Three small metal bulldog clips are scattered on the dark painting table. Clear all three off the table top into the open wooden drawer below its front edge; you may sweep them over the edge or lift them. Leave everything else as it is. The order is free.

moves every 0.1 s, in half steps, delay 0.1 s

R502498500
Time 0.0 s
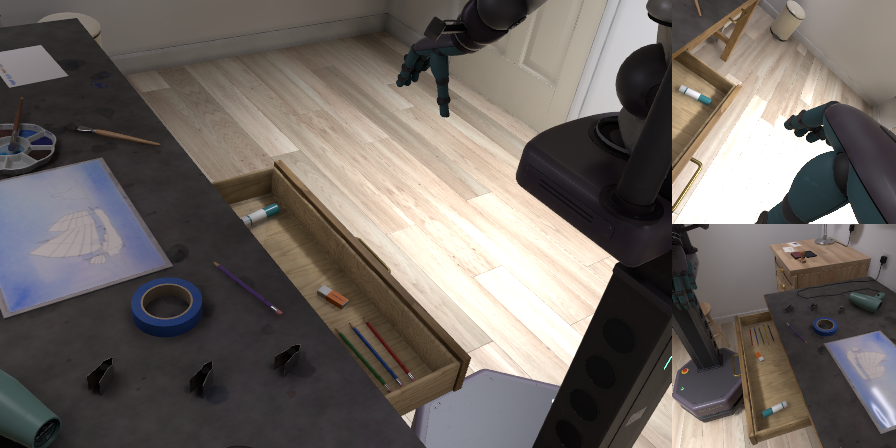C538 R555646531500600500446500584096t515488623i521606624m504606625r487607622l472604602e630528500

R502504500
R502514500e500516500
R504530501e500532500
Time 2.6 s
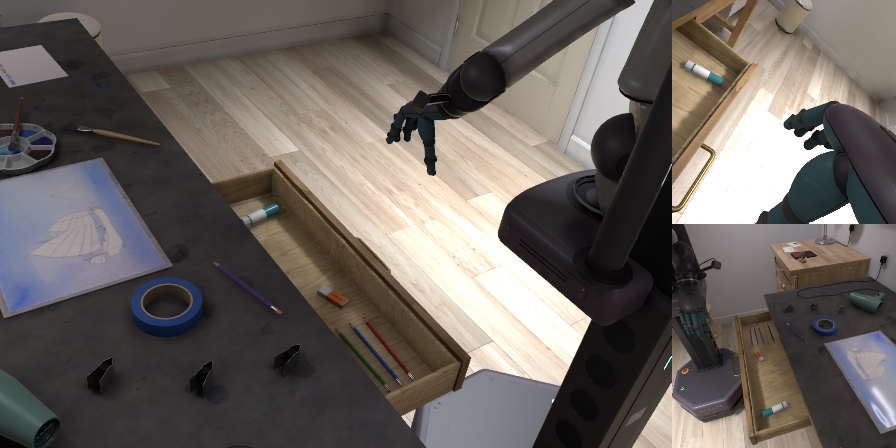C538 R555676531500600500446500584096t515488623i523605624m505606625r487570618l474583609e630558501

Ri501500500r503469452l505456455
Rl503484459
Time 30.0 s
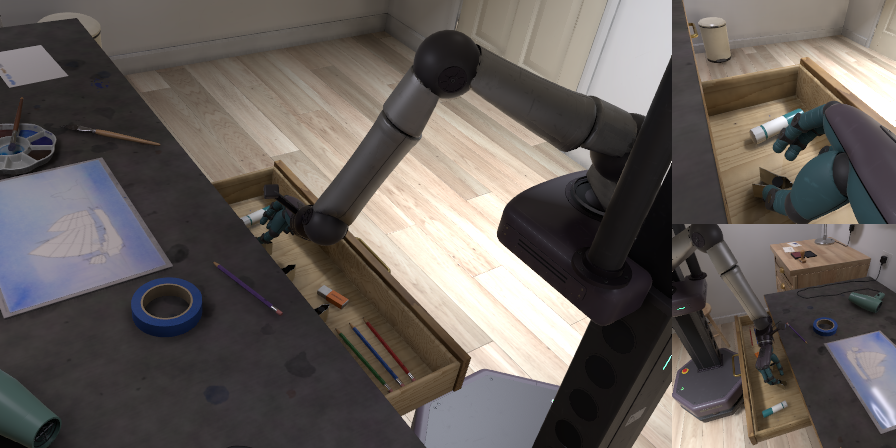C538 R490724532445581518516489598039t515520624i524574625m506574625r490541565l478539559e558607495

R502368500i500507500m500507500r500499501e557404513
R502376500l501500500e555416512
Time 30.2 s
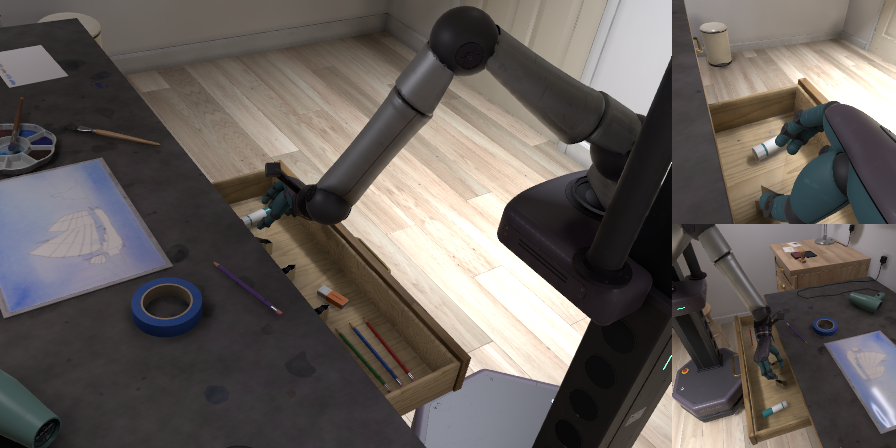C538 R490713532445581518516489598055t515512624i524582625m506582625r490541565l478539559e563598496

R502400500e547434510
R502424500
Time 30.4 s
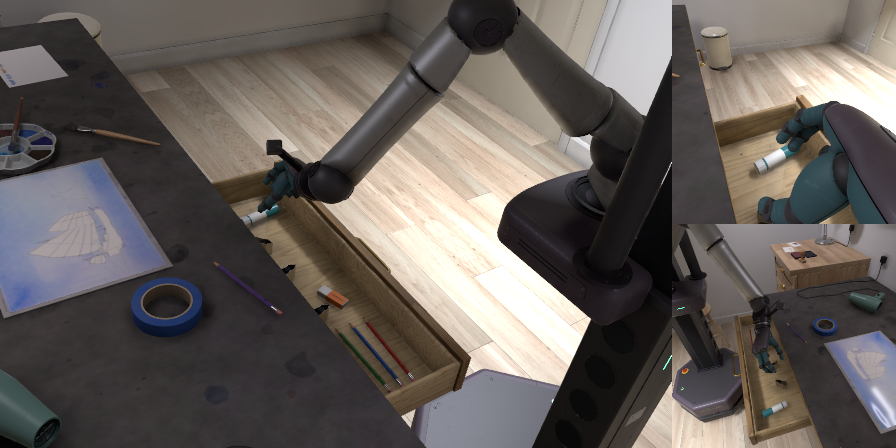C538 R490702532445581518516489598057t515511624i524583625m506583625r490540566l479539560e568591497

R502458499
hold
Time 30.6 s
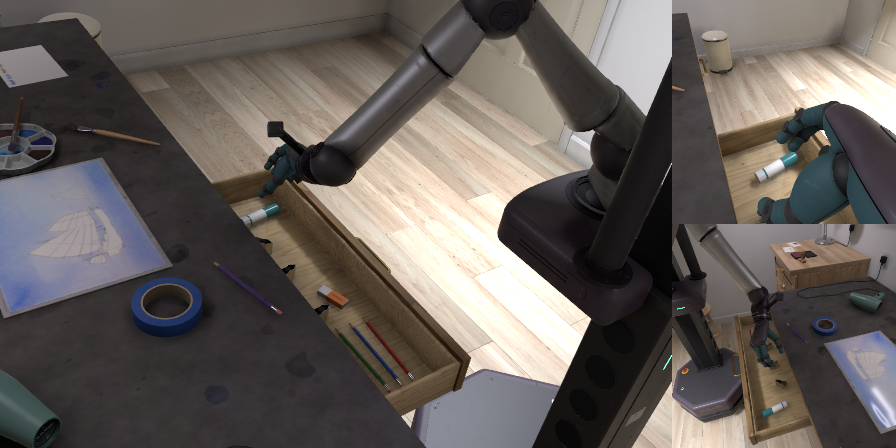C538 R490697532445581518516489598058t515510624i524583625m506583625r490540566l479539559e569589497

hold
hold
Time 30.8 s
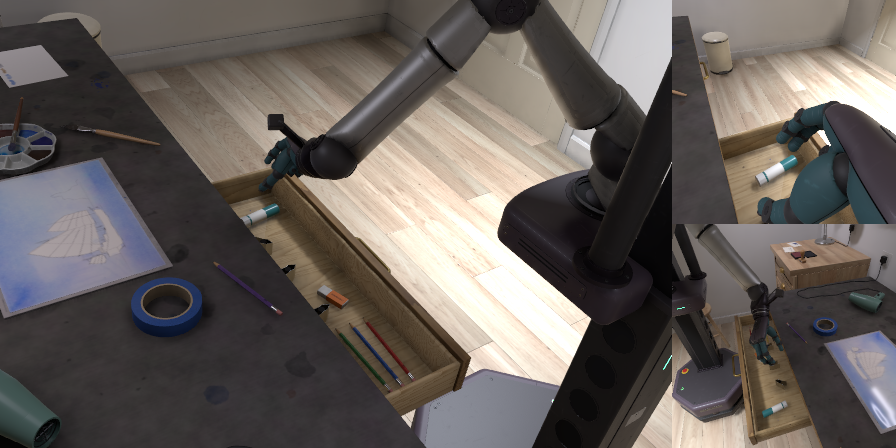C538 R490695532445581518516489598058t515510624i524583625m506583625r490540566l479539559e570588498

hold
hold
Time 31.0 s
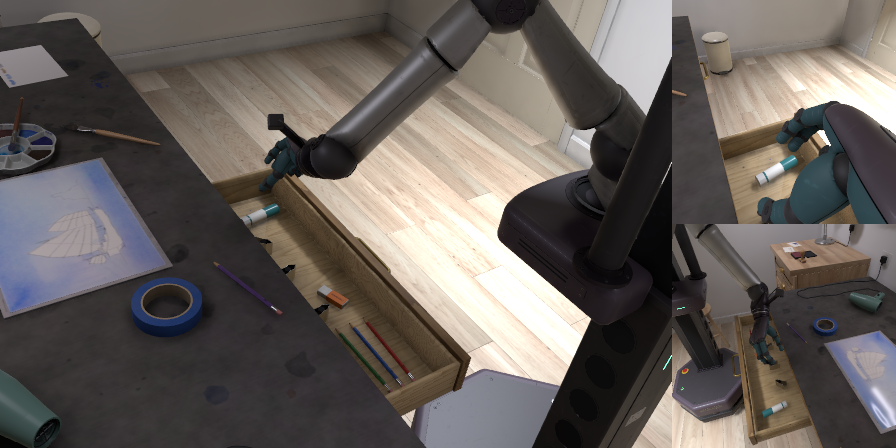C538 R490695532445581518516489598058t515510624i524583625m506583625r490540566l479539559e570588498

hold
hold
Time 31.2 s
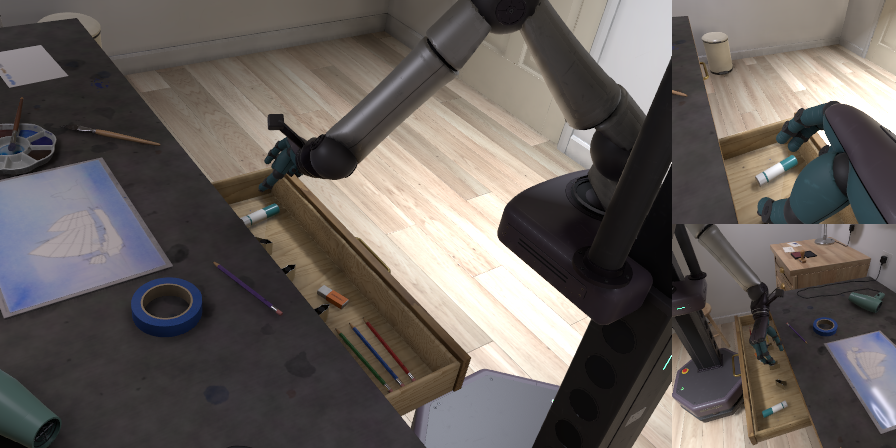C538 R490695532445581518516489598058t515510624i524583625m506583625r490540566l479539559e570588498

hold
hold
